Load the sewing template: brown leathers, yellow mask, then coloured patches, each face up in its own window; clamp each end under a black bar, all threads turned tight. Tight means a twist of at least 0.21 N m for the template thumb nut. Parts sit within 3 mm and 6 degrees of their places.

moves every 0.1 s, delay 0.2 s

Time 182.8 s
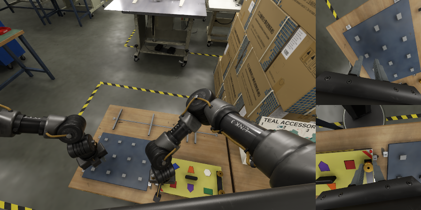C551 R504696283500600499400500503025e539595324 L428680301500600500576500565031e375579299 E494552

R501501499
R501501499500498500500
R501502499500497500500
hold
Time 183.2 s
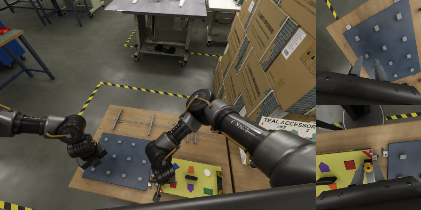C551 R504696283500600500400500506025e539596324 L428680301500600500576500565031e375579299 E494552

R500502500500501500500
R501502500500504500500
R501501501500503500500
R501502501500499500500
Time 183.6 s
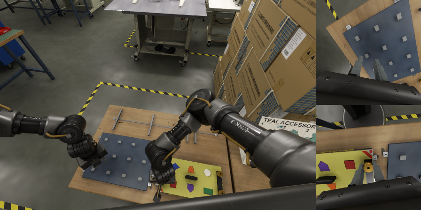C551 R504696283500600500400500504025e539595324 L428680301500600500576500565031e375579299 E494552

R502502501500496499500
hold
R503501501500501500500
R503502500500504500500
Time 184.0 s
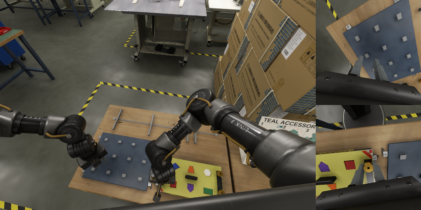C551 R504696284500600500400500504025e539595324 L428680301500600500576500565031e375579299 E494552

hold
R503502500500499499500
R504502499500497499500
R503502499500497499500
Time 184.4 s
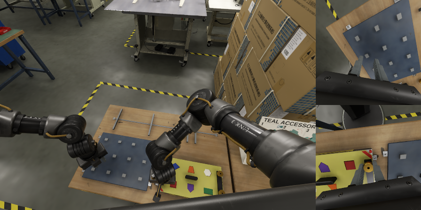C551 R504696283500600500400500506025e540596324 L428680301500600500576500565031e375579299 E494552

R503502498500500499500
R503502498500503499500
R502502498
R502502498500500500500
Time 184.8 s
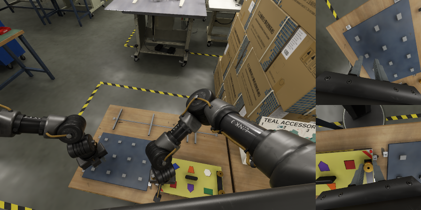C551 R504696283500600500400500504025e539595324 L428680301500600500576500565031e375579299 E494552

R501502498500497500500
R501501498499497499500
R500502498499499499500
R500502499499502500500
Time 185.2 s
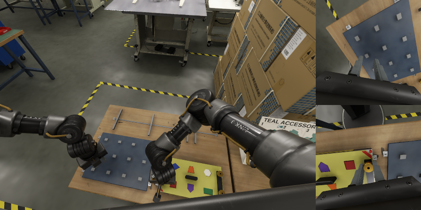C551 R504696283500600500400500505025e539596324 L428680301500600500576500565031e375579299 E494552

R500501500500503500500
hold
R499502500500498500500
R500502501500497500500
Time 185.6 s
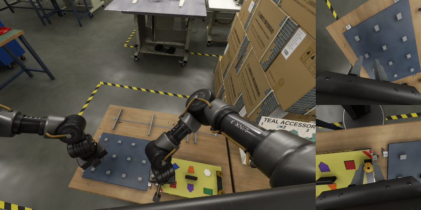C551 R503696283500600500400500505025e539596324 L428680301500600500576500565031e375579299 E494552

R500502502
R501501502500501500500
R501501502500504500500
R501502503500503500500
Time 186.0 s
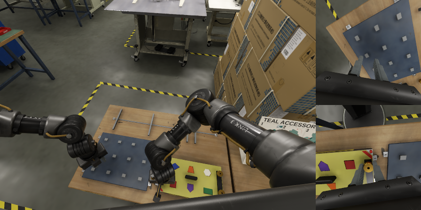C551 R503696284500600500400500503025e539595324 L428680301500600500576500565031e375579299 E494552

R502502503500499500500
R503502503500496500500
R504502502
R504502503500501499500
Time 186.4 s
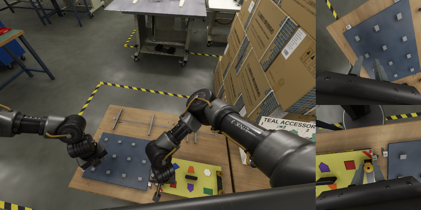C551 R504696284500600499400500505025e540596324 L428680301500600500576500565031e375579300 E494552

R504502502500504499500
R505502501
R505502501501500499500
R505502501501497499500
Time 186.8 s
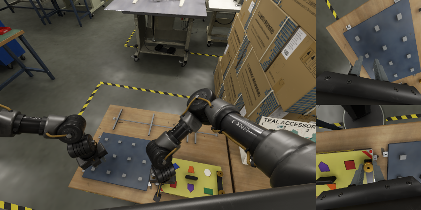C551 R504696284500600499400500505025e540595324 L428680301500600500576500565031e375579299 E494552

R501500500500500500500
hold
hold
hold
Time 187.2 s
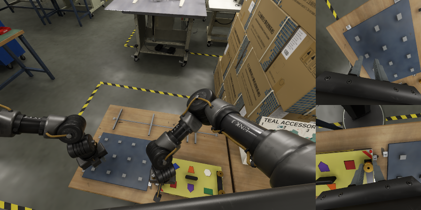C551 R504696283500600499400500505025e540596324 L428680301500600500576500565031e375579299 E494552

hold
R501500500500524500500
R501500500500547500500
R501500500499560500500
